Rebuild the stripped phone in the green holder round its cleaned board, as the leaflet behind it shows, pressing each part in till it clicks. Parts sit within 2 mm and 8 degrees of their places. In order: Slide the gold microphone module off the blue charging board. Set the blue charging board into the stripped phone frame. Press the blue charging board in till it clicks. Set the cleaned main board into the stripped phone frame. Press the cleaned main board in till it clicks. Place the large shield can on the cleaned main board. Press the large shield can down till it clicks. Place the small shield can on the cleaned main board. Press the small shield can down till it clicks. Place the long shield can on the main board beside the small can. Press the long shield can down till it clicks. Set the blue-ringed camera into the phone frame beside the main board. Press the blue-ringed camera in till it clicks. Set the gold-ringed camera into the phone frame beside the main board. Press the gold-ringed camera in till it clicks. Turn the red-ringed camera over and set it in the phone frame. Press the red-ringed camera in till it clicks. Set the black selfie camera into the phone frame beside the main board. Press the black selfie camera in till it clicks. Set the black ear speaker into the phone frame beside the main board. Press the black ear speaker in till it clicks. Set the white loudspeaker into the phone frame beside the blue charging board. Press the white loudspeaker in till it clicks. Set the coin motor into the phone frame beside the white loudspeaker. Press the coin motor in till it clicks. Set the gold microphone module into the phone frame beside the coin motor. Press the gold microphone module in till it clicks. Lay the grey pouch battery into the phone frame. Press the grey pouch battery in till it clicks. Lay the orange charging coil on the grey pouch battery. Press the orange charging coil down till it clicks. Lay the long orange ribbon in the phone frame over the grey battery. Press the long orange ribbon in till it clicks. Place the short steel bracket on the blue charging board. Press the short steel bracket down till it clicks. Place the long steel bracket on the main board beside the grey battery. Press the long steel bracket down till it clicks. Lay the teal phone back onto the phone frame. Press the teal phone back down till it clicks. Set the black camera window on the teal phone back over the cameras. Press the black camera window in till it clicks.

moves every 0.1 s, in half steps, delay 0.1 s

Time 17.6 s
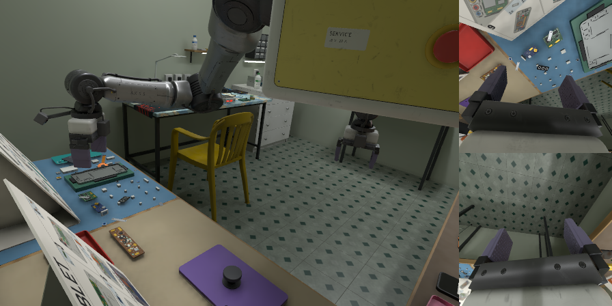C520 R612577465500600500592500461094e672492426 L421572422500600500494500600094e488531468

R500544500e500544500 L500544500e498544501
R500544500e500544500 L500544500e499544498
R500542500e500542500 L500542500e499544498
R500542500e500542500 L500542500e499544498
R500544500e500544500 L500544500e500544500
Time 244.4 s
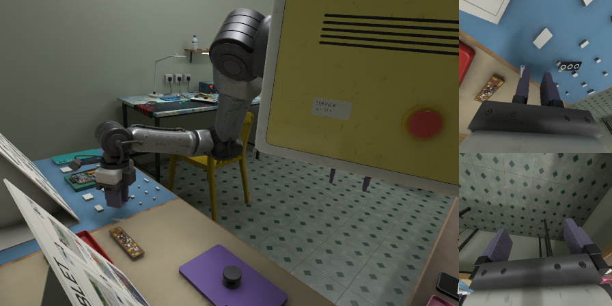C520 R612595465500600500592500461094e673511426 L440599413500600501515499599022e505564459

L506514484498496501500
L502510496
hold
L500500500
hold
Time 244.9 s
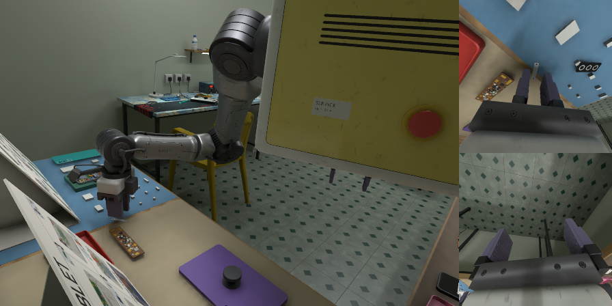C520 R612595465500600500592500461094e673511426 L441601410499600500512500599022e506565459

L500500500500500500490
L500510500
L499518498
L499520498
L500518500
L500514500
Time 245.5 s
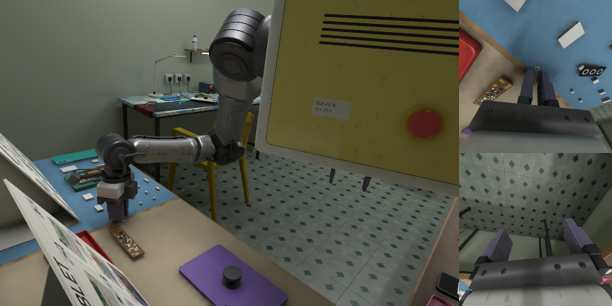C520 R612595465500600500592500461094e673511426 L441605409500600500512500599012e507565458

L500510500
L499508498
L500506500500500500503
L500504500
hold
hold
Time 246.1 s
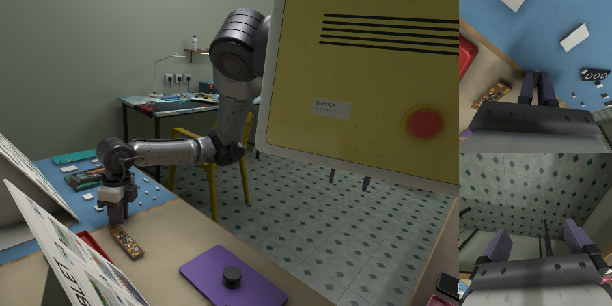C520 R612595465500600500592500461094e673511426 L441606409499600500512500599012e507566457

L501504502500498500497
L501502502500488500500
L500504500502474499500
L499502503500462500500
L498502501500454500500
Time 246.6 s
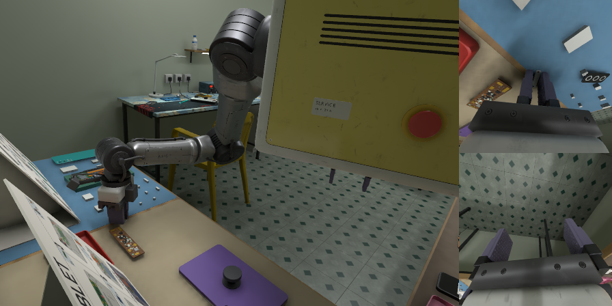C520 R612595465500600500592500461094e673511426 L441606409500600500500500600010e505563460

L502502499500450500500
L500502500500448500500
L501502502500448500500
L501502502500448500500
L501502502500450500500
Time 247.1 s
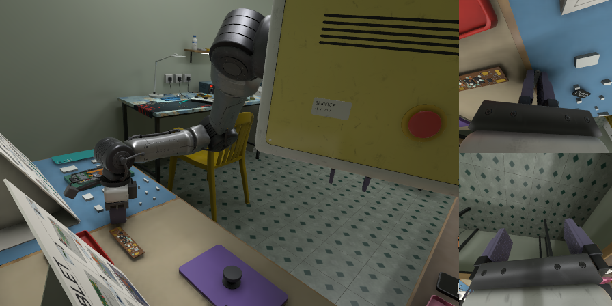C520 R612595465500600500592500461094e673511426 L441606409500600500456500590010e498555467

L500502500500450500500
L501502502500458500500
L500502500500466500500
hold
L500502500500494500504
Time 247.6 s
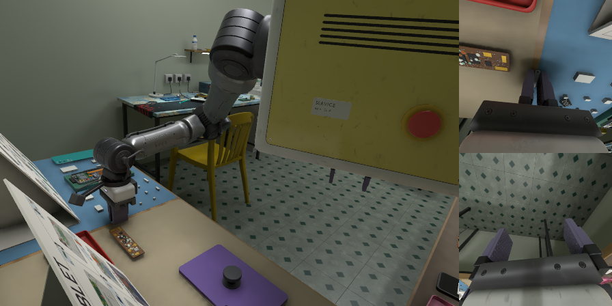C520 R612595465500600500592500461094e673511426 L441606409500600500426500567010e493549471

hold
hold
hold
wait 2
L502500499
L499494498500500500486
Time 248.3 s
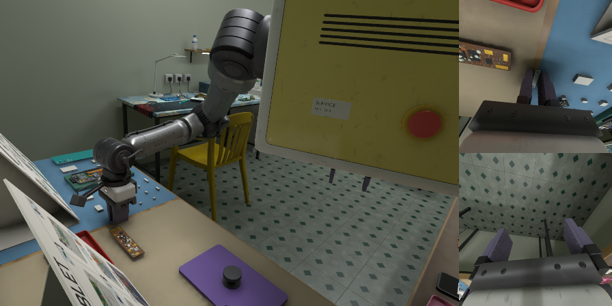C520 R612595465500600500592500461094e673511426 L441606409500600500425500567014e493549471

L496478493497500502500
L488464489491502508500
L474470476482504517500
L465486466475506524500
L471498469477504520500
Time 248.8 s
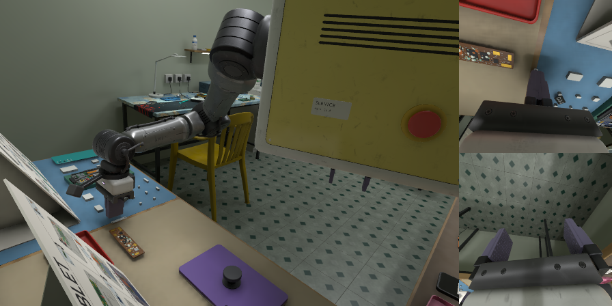C520 R612595465500600500592500461094e673511426 L437601406492599491427500568000e495550471

L482502481486502512500
L490502492495502506500
L496502498
hold
hold
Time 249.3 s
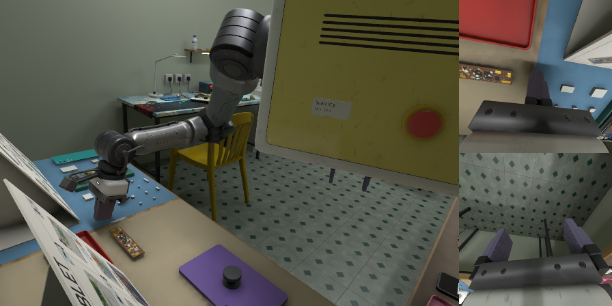C520 R612595465500600500592500461094e673511426 L434601402483597483428500569000e497552470

L500506500
L500512500
L500516500
L501514502
L501512502
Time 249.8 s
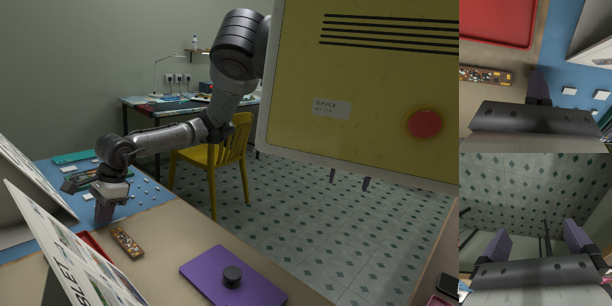C520 R612595465500600500592500461094e673511426 L434604402483597483428500569000e498553469

L502510499
L501508497
L500506500
L502504503
L504504507
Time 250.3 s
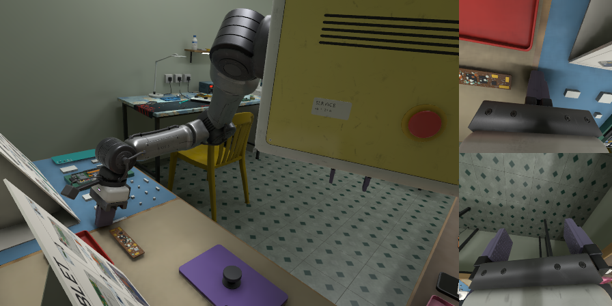C520 R612595465500600500592500461094e673511426 L434605402483597483428500569000e498554469

L511504512
L514504517
L519504521
L521504520
L520504518
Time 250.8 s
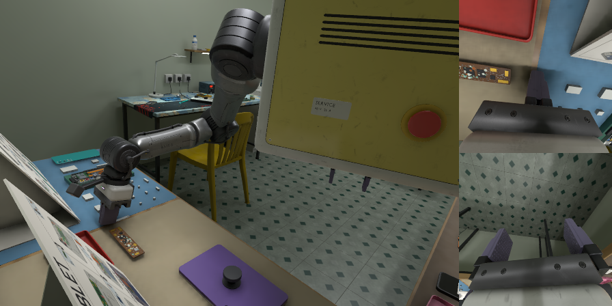C520 R612595465500600500592500461094e673511426 L437605405483597483428500569000e502552471

L520502518
L518502519
L518502519
L518502519
L518502516
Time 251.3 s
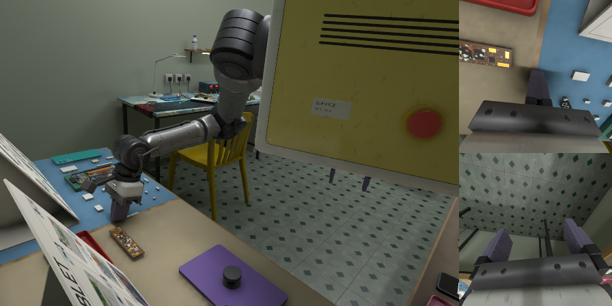C520 R612595465500600500592500461094e673511426 L441605410483597483428500569000e508548474

L518502516
L518502519
L518504519
L518502519
L520504518
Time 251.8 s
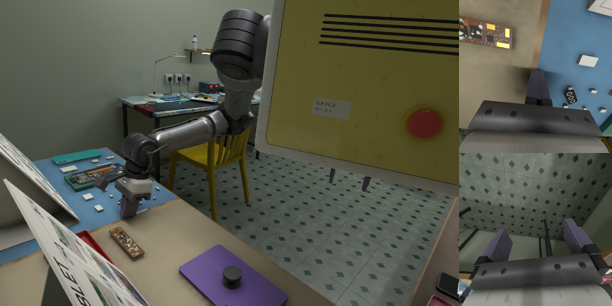C520 R612595465500600500592500461094e673511426 L446605415483597483428500569000e515545476

L521504520
L520504518
L518504516
L520504518
L520504518
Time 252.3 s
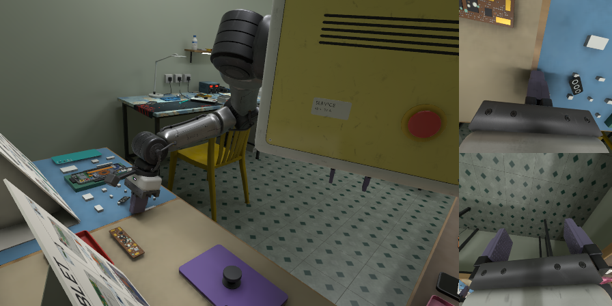C520 R612595465500600500592500461094e673511426 L451605420483597483428500569000e521541478

L518504519
L517504518
L518504516
L518502516
L520504518
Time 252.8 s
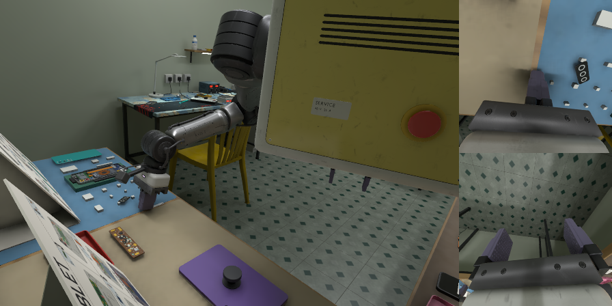C520 R612595465500600500592500461094e673511426 L455605424483597483428500569000e526537480

L518502519
L517502518
L518502516e531494496
L518502516e537500490
L518502516e535502488
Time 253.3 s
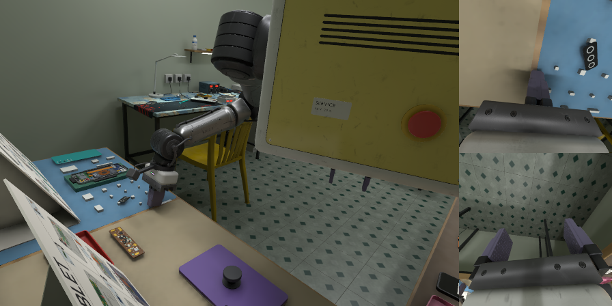C520 R612595465500600500592500461094e673511426 L460605429483597483428500569000e533534479

L518504519e534500489
L517504518e534502489
L515504514e530504487
L511504509e525506488
L507504507e516504492
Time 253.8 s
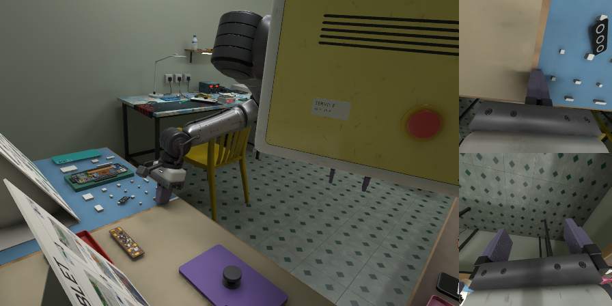C520 R612595465500600500592500461094e673511426 L464605434483597483428500569000e541534477

L505504504e509502496
Le503502498
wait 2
L500502500
L500500500
L503500501
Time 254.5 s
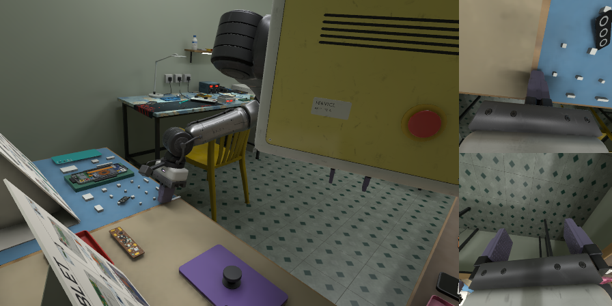C520 R612595465500600500592500461094e673511426 L465605435483597483428500569000e542534476

L504500502
L504500502
L502500503
L503500505
L503500505
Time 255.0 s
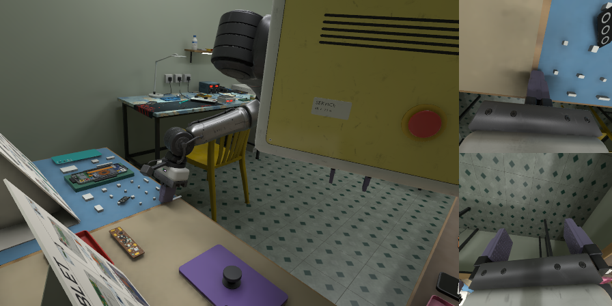C520 R612595465500600500592500461094e673511426 L466605435483597483428500569000e543533476

L505500504
L504500502
hold
L500500500
hold
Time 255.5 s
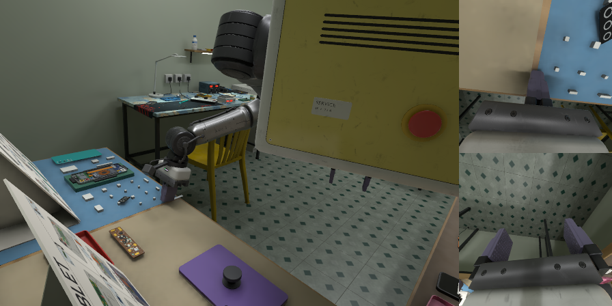C520 R612595465500600500592500461094e673511426 L467605436483597483428500569000e544532476

hold
L499498498
L499494498500500500514
L502482503
L510472510
L521474524503500498500
L530480533
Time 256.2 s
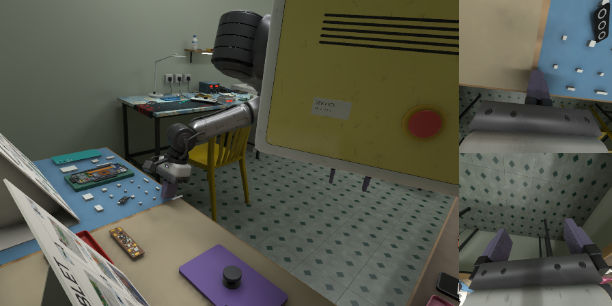C520 R612595465500600500592500461094e673511426 L468601437483597483428500569005e546528477

L527490530502500496500
L519496521
L508500509
hold
hold
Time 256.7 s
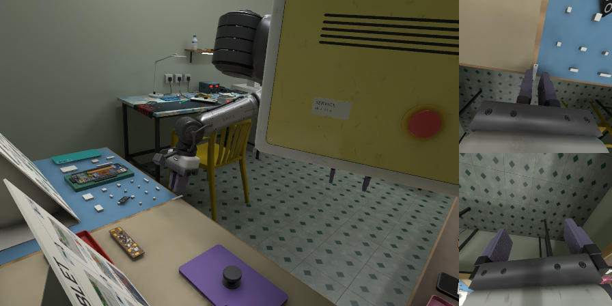C520 R612595465500600500592500461094e673511426 L473599443485598485428500569014e550523478

hold
L500512500
L500522500
L500524500
L500522500
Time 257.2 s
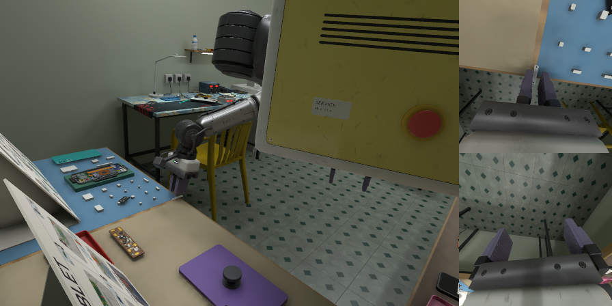C520 R612595465500600500592500461094e673511426 L473603443485598485428500569014e549525477

L500518500
L500514500
L500510500
hold
L500502500
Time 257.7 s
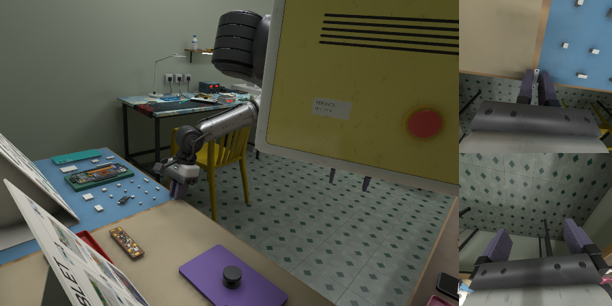C520 R612595465500600500592500461094e673511426 L473606443485598485428500569014e549527476

L500502500500500500493
hold
hold
hold
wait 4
L500484500
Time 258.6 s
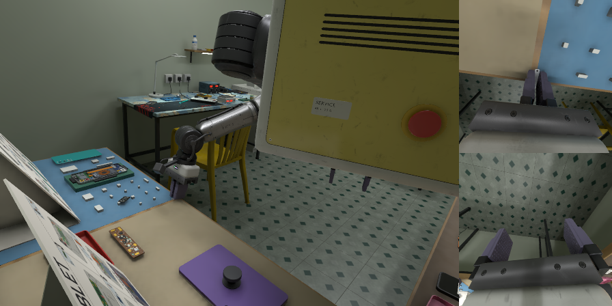C520 R612595465500600500592500461094e673511426 L473606443485598485428500569007e549527476

L496468501500502500500
L468456507500518500500
L439454513500536500500
L416464518500548500500
L410476520500554500500
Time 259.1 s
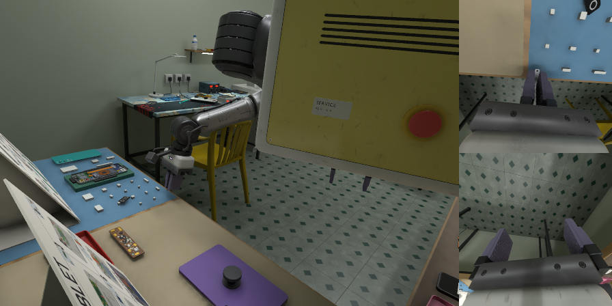C520 R612595465500600500592500461094e673511426 L465597445483598488441500581007e544528478

L407484520500556500500
L405486521500556500500
L404490522501556502500
L404492522501556502500
L405496521500558500500
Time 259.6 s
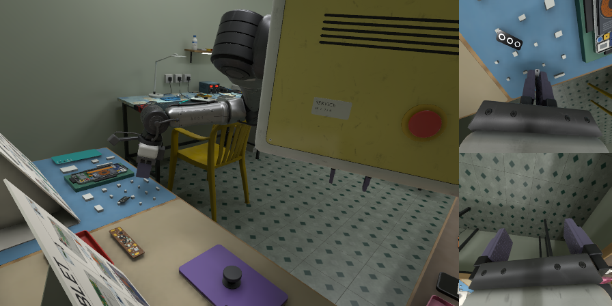C520 R612595465500600500592500461094e673511426 L440593450479598497488500599007e524541477

L405500521502558499500
L405502521502556499500
L405506521501556502500
L405508521501556502500
L409510519501554502500
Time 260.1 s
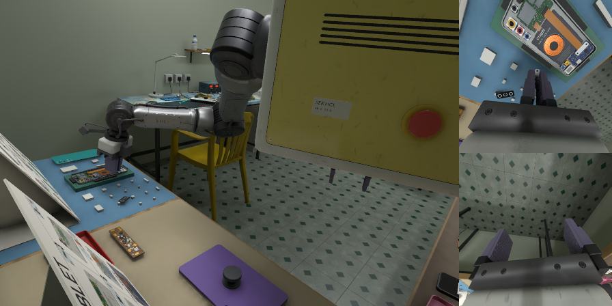C520 R612595465500600500592500461094e673511426 L415594456481598508539500592007e501552471

L420510518500548500500
L438510516502538499500
L461508510503524501500
L476504504501514502500
L489502502
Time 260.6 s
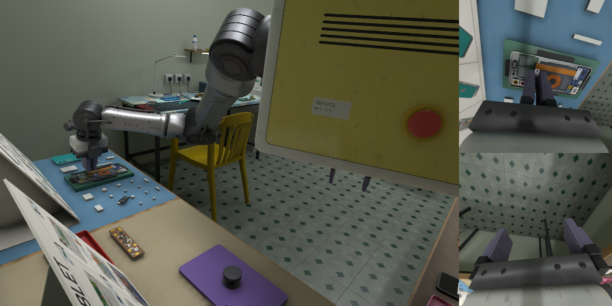C520 R612595465500600500592500461094e673511426 L398596460485598514568500573007e486555465

L496500501500502500500
hold
hold
L502510499
L503518501
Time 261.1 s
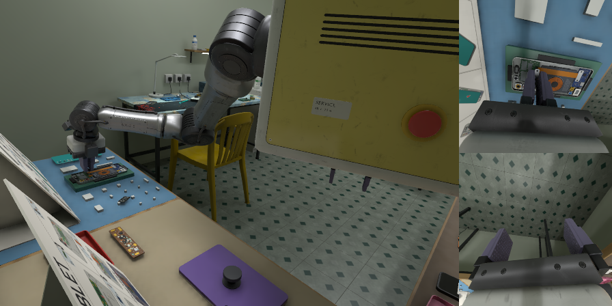C520 R612595465500600500592500461094e673511426 L397596460485598514569500572007e485555464

L503520501
L500514500
L500510500
L500508500
hold
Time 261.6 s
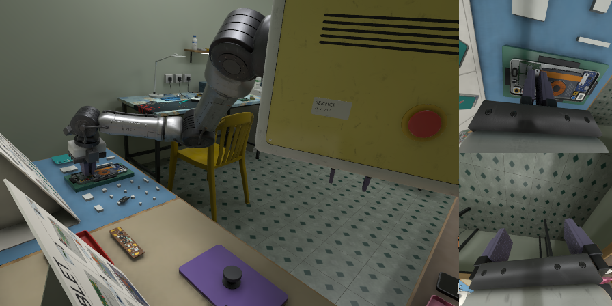C520 R612595465500600500592500461094e673511426 L398600460485598514569500572007e486556463

L500502500500500500503
hold
hold
L500496500
L500492500
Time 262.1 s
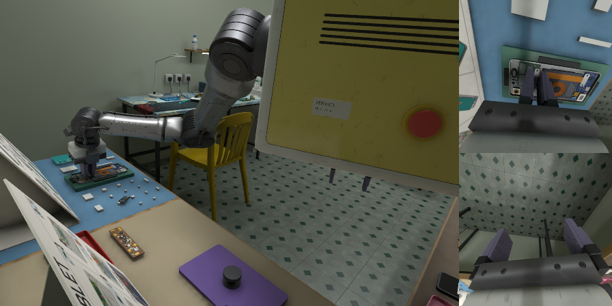C520 R612595465500600500592500461094e673511426 L398600460485598514569500572010e486556463

hold
hold
hold
L500504500484500484490
L502506499471500469500
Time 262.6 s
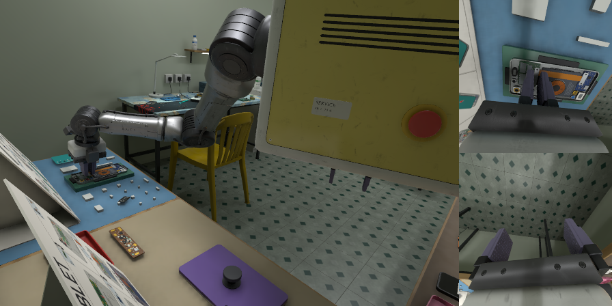C520 R612595465500600500592500461094e673511426 L398600460489599511569500572010e484555463

L499504498476500475500
L499506498e486492500
L503512498
L503512501
L501516502
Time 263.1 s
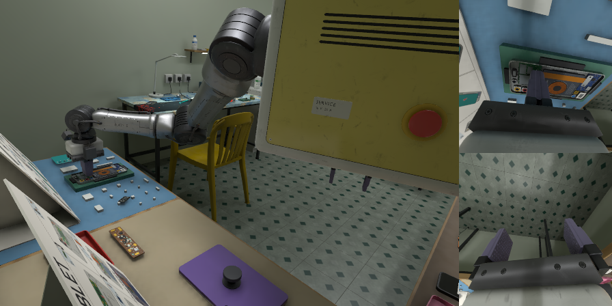C520 R612595465500600500592500461094e673511426 L398601459500600500569500572000e479554463

L503520501
hold
hold
L503508501
L503496501500500500540
L503488501500500500540
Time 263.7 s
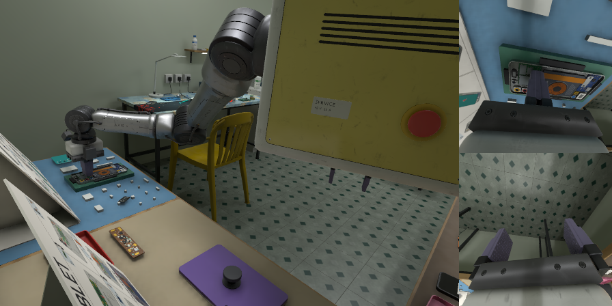C520 R612595465500600500592500461094e673511426 L398601459500600500569500572000e479554463

L501478502500500500540
L495468506500500500540
L490462510500500500540
L491466511500500500540
L494472509500500500540
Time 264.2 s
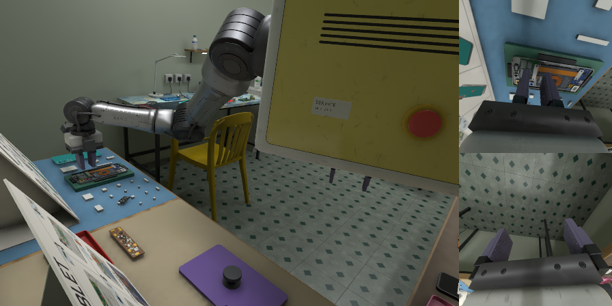C520 R612595465500600500592500461094e673511426 L396593461500600500569500572031e478551464

L498484504500500500540
L498494501500500500540
L498500501500500500532
hold
hold
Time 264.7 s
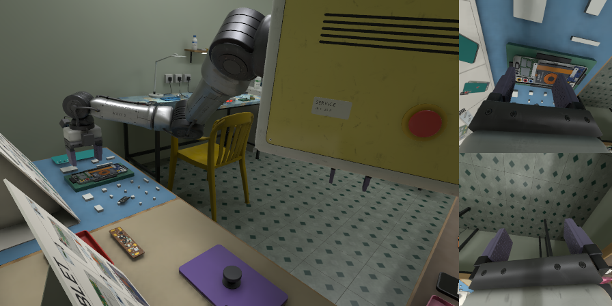C520 R612595465500600500592500461094e673511426 L396591462500600500569500572076e477550465

hold
L494488509500488500513
L486470522500474500500
L474448540500456500500
L466434550500442500500
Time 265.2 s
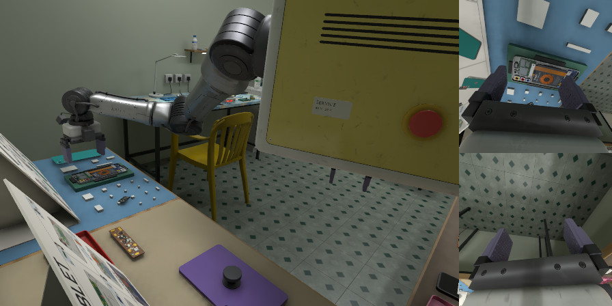C520 R612595465500600500592500461094e673511426 L393585466500600500555500583094e474545468

L462428555500434500500
L462430555500434500500
L461434553501434502500
L461438553501434502500
L462444555500434500500
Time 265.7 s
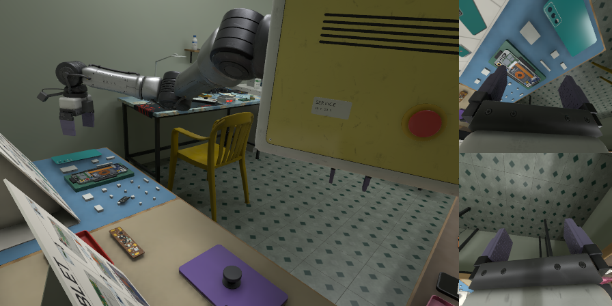C520 R612595465500600500592500461094e673511426 L383568480500600500499500600094e464527472

L462448555500432500500
L462452555501432502500
L462456555503434501500
L466464550503442501500
L472470541500450500500
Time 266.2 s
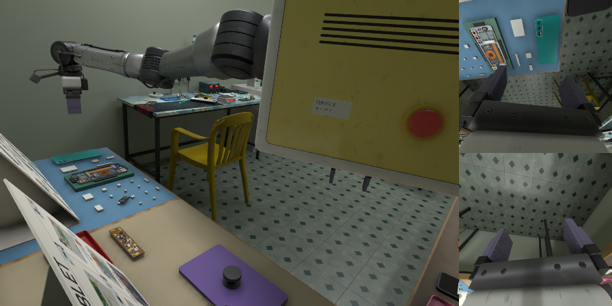C520 R612595465500600500592500461094e673511426 L373555494500600500443500582094e451512468

L480480531500464500500
L486486519503476501500
L494494509503488501500
hold
hold
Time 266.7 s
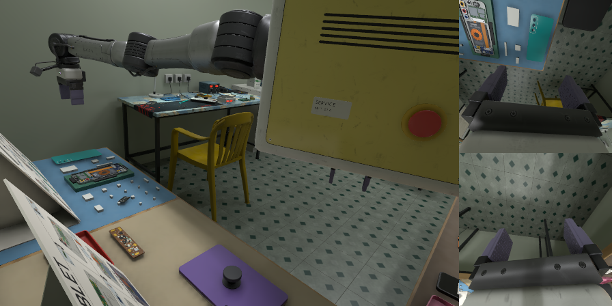C520 R612595465500600500592500461094e673511426 L370552499500600500428500569094e444506463

L498500501
hold
hold
hold
R500506500e500508500 L500506500e501504502
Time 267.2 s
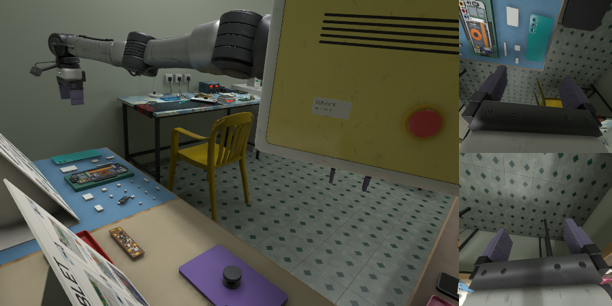C520 R612595465500600500592500461094e673511426 L370552499500600500428500570094e443506463

R500516500e500518500 L500518500e501516502
R500530500e500530500 L500530500e501530502
R502540499e500540500 L502540499e501540502
R500550500e499548498 L501548502e500546500
R500556500e497552499 L500556500e498550497
